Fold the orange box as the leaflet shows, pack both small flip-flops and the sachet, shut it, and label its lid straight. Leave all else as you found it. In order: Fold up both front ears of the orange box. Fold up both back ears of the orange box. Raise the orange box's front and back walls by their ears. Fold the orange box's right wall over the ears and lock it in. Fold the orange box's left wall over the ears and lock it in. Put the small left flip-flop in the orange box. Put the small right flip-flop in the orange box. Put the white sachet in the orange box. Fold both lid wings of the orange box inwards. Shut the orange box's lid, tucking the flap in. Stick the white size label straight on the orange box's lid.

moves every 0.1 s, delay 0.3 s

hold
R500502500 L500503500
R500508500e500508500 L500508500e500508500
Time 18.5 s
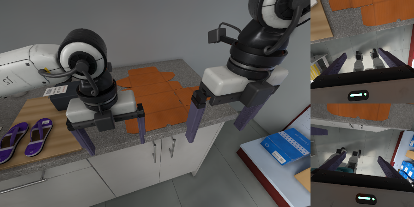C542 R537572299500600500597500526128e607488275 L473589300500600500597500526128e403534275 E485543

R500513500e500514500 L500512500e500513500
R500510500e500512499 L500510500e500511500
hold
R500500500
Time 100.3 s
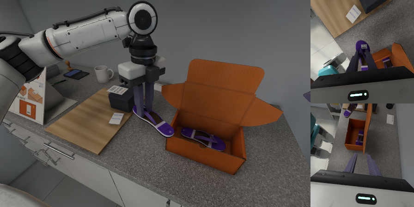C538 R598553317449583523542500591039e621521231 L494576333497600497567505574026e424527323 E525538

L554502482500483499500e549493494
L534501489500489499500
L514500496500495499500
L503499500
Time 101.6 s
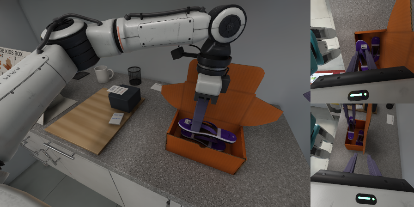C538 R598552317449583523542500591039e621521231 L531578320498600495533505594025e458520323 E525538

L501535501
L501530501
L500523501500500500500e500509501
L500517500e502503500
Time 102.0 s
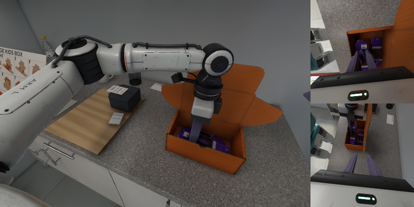C538 R598552317449583523542500591039e621521231 L532597321498600495536505593025e459529324 E525538

L500508500e502501500
L500502500e501501500
Le500500500
hold
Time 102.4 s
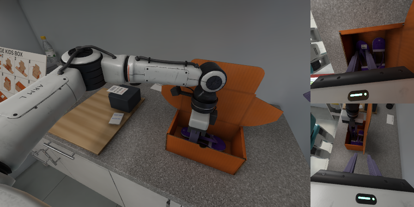C538 R598553317449583523542500591039e621521231 L532606322498600495536505593025e459533325 E525538

hold
hold
L500500500500500500511
hold
hold
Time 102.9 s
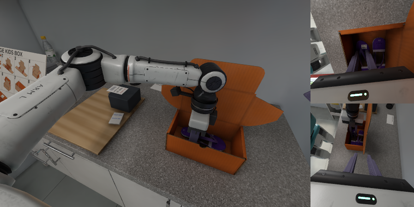C538 R598552317449583523542500591039e620521231 L532606322498600495536505593025e459533325 E525538

hold
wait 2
L500487500
L500465500
L500449500
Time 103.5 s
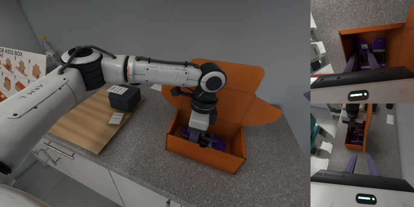C538 R598552317449583523542500591039e620521231 L532606322498600495536505593036e459533325 E525538

L500445500
L488454503500505500536
L467469508500513500500
L449484513500520500500e453494504
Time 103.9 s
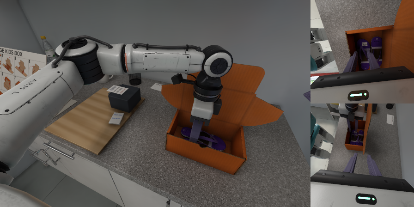C538 R598552317449583523542500591039e620521231 L532593322498600495536505593036e459528324 E525538

L440495516500524499500
L436501518500525500500
L436504520500526500500
L439505525501529500500
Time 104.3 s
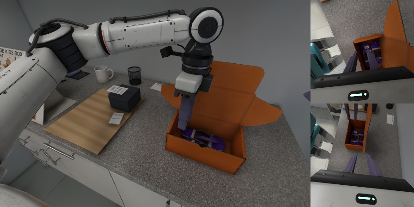C538 R598553317449583523542500591039e620521231 L520578325498600496552504585036e447522324 E525538

L441507531501531500500e453510487
L443508535500532500500e458509485
L445508538501533499500e463510484
L447508538501533499500
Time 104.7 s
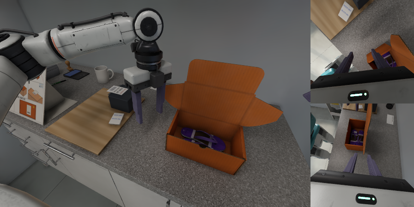C538 R598553317449583523542500591039e621521231 L492579334499600498582502557072e420527322 E525538

L449508536501532500500
L461506528501525500500
L480503515501513500500
L494501505501504501500
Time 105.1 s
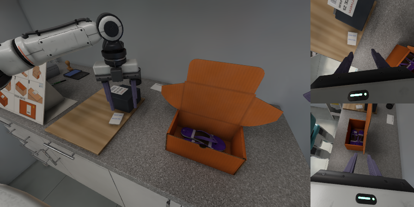C538 R598553317449583523542500591039e621521231 L467583350500600499599500512072e403532315 E525538

L500500501501501501500
hold
hold
L499517501
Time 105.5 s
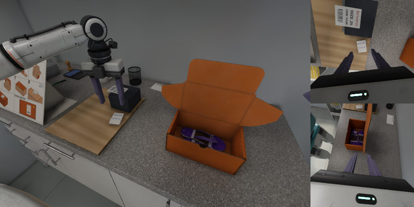C538 R598553317449583523542500591039e621521231 L456584358500600500599499488072e399533312 E525538

L499534501500501500500
L498539501
L499537501e497507498
L499533500
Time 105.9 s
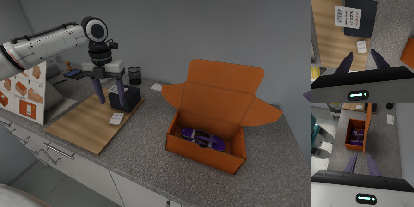C538 R598553317449583523542500591039e620521231 L456587358500600500599500488072e398534312 E525538

L500527500
L500517500
L500506500
hold
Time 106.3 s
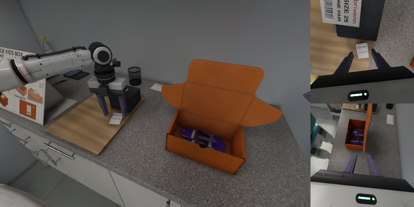C538 R598553317449583523542500591039e621521231 L455604358500600500599500487072e397539311 E525538

hold
L500500500
hold
L500500500500500500497
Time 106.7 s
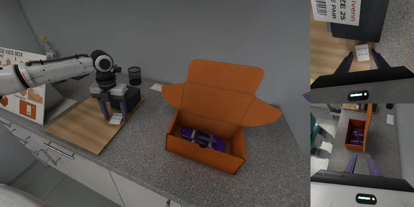C538 R598553317449583523542500591039e621521231 L455608358500600500599500487072e397540311 E525538

L500500500500500500496
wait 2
L500500500500500500497
hold
L500500500500500500497
hold
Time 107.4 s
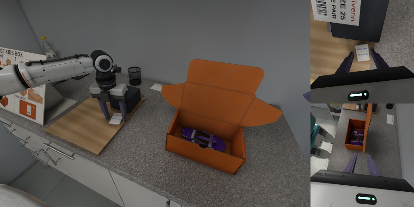C538 R598553317449583523542500591039e621521231 L455608358500600500599500487065e397540311 E525538

L500500500500500500497
hold
L500500500500500500497
hold
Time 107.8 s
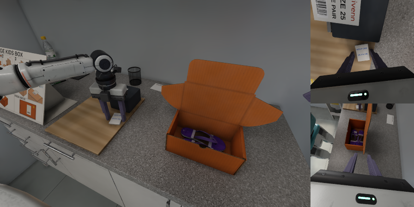C538 R598553317449583523542500591039e621521231 L455608358500600500599500487059e397540311 E525538

L500500500500500500497
hold
L500500500500500500497
hold
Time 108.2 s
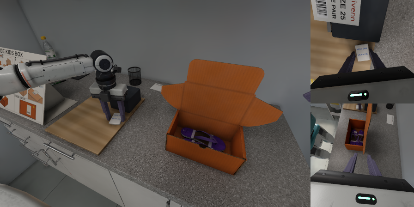C538 R598553317449583523542500591039e621521231 L455608358500600500599500487053e397540311 E525538

L500500500500500500497
hold
L500496500
L500477500500500500497
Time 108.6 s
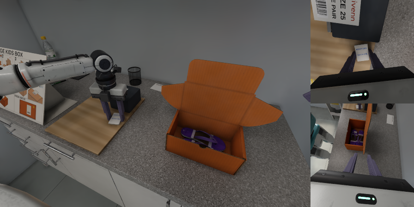C538 R598553317449583523542500591039e621521231 L455608358500600500599500487049e397540311 E525538

L501456500
L501447500
L504449498
L520459493500502500500e515485509
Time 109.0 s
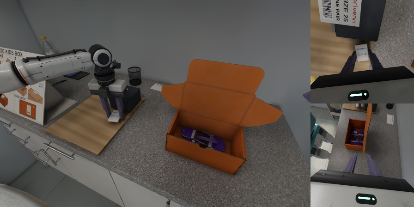C538 R598553317449583523542500591039e621521230 L455601358500600500599500487047e397539311 E525538

L538471486499504500500e523484513
L552485481499505501500
L559496479500506501500
L562500478500506500500
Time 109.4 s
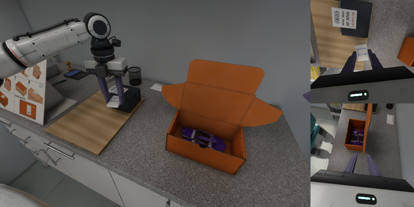C538 R598553317449583523542500591039e621521231 L462581356501600500599499485046e401533313 E525538

L561500478500506499500e545493515
L561499478500506499500e548492512
L562499478500506499500e550493509
L562499478500506499500
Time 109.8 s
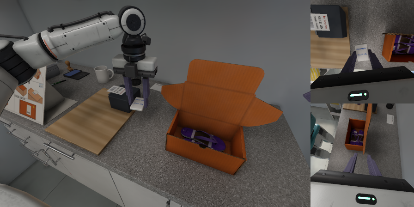C538 R598553317449583523542500591039e621521231 L488579347499600500597501476046e417529321 E525538

L560501478500506499500
L557507480500506499500
L550515484500505499500
L531527492e527508497
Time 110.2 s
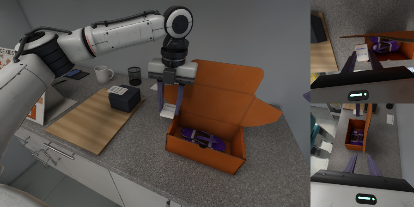C538 R598553317449583523542500591039e621521231 L515578337499600500594500467046e440526325 E525538

L512537500
L503539503
L501536503
L500528502
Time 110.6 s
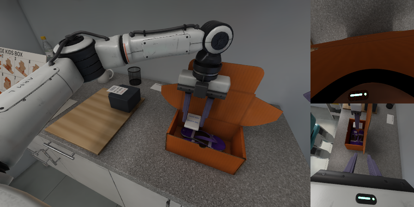C538 R598552317449583523542500591039e620520231 L533587332499600500592501462046e458527324 E525538

L499519501
L499510501
hold
hold
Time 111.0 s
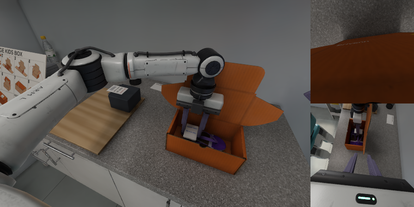C538 R598552317449583523542500591039e620521231 L533601332500600500592500462046e459535325 E525538

L500500500
L500500500500501501514
hold
L500500500500500500500
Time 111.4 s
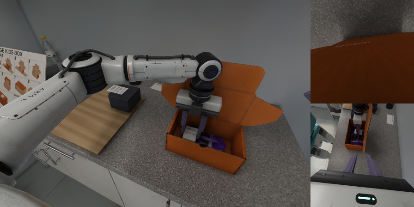C538 R598552317449583523542500591039e620521231 L533602333500600500592499462046e458536325 E525538

hold
hold
hold
L500497500
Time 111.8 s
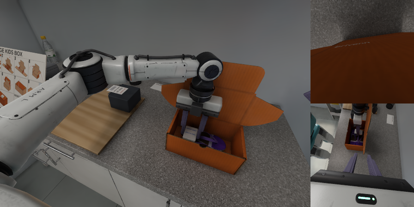C538 R598552317449583523542500591039e620521231 L533602333500600500592500461052e459536325 E525538

R500500501 L499477498
R500501502 L498456497
R500501501500499500500 L496447497e499471497
R500501502 L493449499501502500479
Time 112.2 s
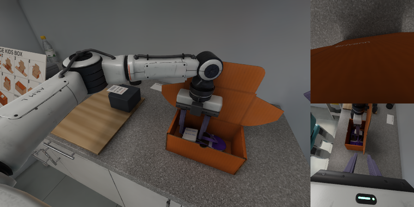C538 R598552317449583523542500591039e620521231 L533601332500600500592500461060e459536325 E525538

R500501502 L485458505502511496500
R500501502 L477469510503522491500
R499501502 L471475513504527489500
R499501502500499500500 L469477514504528489500
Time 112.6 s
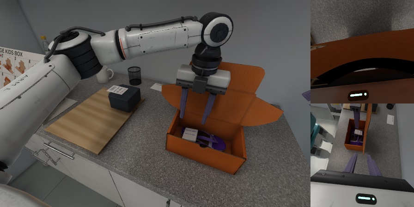C538 R598553318449583523541500591039e620521232 L531579332501600501591499458058e457526324 E525538

R500501502 L469478514504528489500
R500501502 L469478515505529489500
R500501502 L470479516505529489500e458506492
R500501502501499500500 L472481516504528489500
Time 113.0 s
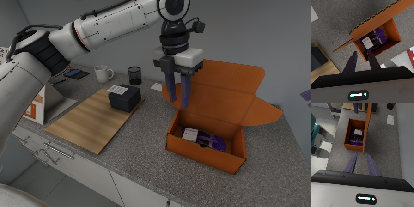C538 R598553318449583522541500591039e620521233 L518567338519598503566490425039e438525325 E525538

L479484519504528490500
R501501502500499500500 L486489521505529490500
R501502502 L492494523505529489500
R500502502 L494496525505528489500
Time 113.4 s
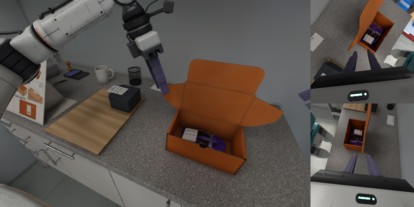C538 R598554319448583522540500592039e619521234 L505558345537593498526487404039e419529322 E525538

L496497525505527489500
R500501501 L497497523505525490500
R500501501500499500500 L498498515504516494500
L499500506502506498500
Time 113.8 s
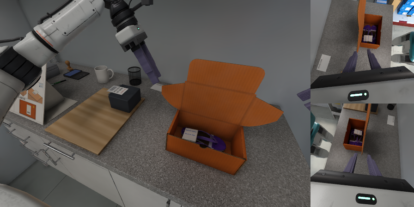C538 R598555320448583522539500592039e619521235 L501555355548586485481494402039e418533322 E525538

L500500501501502499500
hold
hold
R494510502500501500481 L506510498500500501480
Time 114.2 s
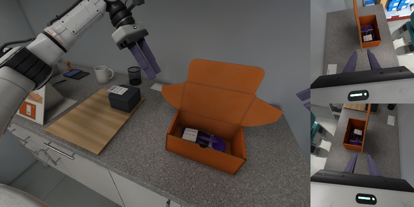C538 R598555320448583522538500592039e618522235 L500555360552583478462499408039e423533324 E525538

R487520504 L513520495e499506500
R486524505 L516524494
R486523505 L515523495
R485523505500501500500e502506499 L515524495500501499500
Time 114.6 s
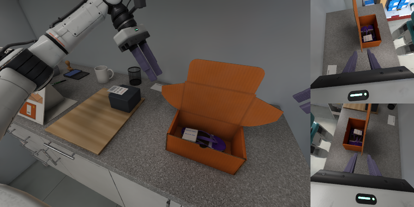C538 R596558321448583522539500592039e619522235 L502558360551583478461500408039e423534324 E525538

R486521505500501500480 L514522495500501499480
R492512503 L509513497
R497506500
hold
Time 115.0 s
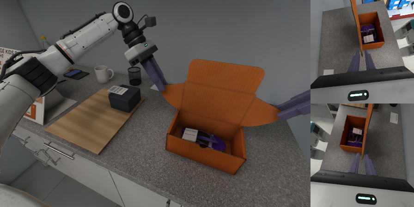C538 R590568323449583522540500592010e620526234 L509568357551583477460500408009e424539324 E525538

R497506501499501500500 L504505499499499501500
R496506498499509500500 L506505499499494501500
R495506494499518500500 L509505499500489501500
R494506491499522500500 L511505498500486500500
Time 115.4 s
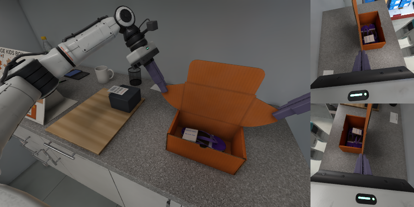C537 R589569323449583523541499591002e621527234 L510569358552583478461501408001e424540325 E525538

R494506491499523500500 L512505497499485501500
R494505493499523501500e506492476 L514505499499486501500
R493505495499523501500 L515505499499487501500
R492505497499523501500 L516504499499487501500
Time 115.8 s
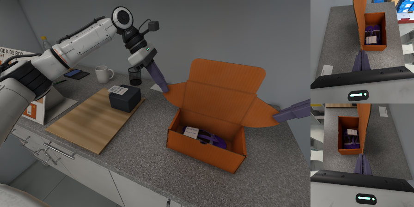C537 R588569320458583537565499576002e625527224 L512569358555583488478501403001e420541323 E525538

R491505498499523501500 L517504500499486501500
R491505498498523501500 L518504500499487501500e506495502
R492504497499522501500 L518504500499488501500
R491504499499522500500 L519504501499488500500
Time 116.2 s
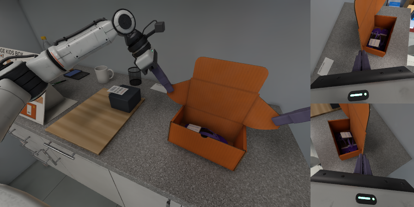C538 R586569318474582550588499548002e627524214 L516570359557582502502501400001e418541323 E525538

R491504501499523500500 L521504501499488500500
R491504503499522501500e490483519 L522504502500488499500
R491505505500522501500 L522504503500488499500
R490505506500522500500 L522504503500488498500
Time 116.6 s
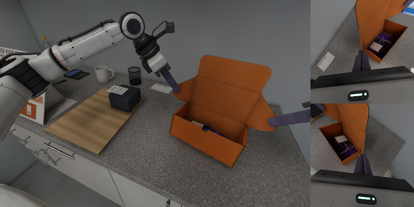C538 R583569317494582557599499512002e626519213 L522570361555582515524501403001e419539323 E525538

R490505506500522500500 L522505502500488498500
R491505506500522501500 L522505502500488497500
R492505507500522501500 L521506501501488496500
R492506510501523501500e472487535 L520507501501489496500
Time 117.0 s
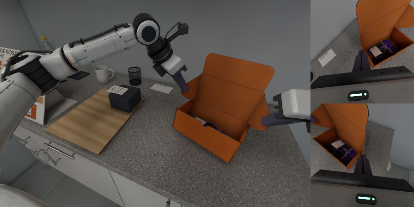C538 R579570318515581557597498476002e621512223 L530570363552581528545502411001e425538325 E525538

R492506511501523501500 L518507502501489495500
R492505511501523501500 L512510502504493492500
R493506511501523501500 L507513501507498490500
R491506509504520499500 L501515500508501488500
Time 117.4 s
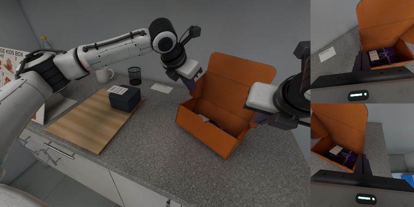C537 R576570321536578551583498444002e611505237 L538571364549578540563501422001e433537326 E525538

R491507505507515495500 L498516500508502488500e474518494
R492511501510509490500 L497517499508502489500
R493515498511504486500 L497518499508502490500
R493518496512500483500e467508522 L496517499508502491500
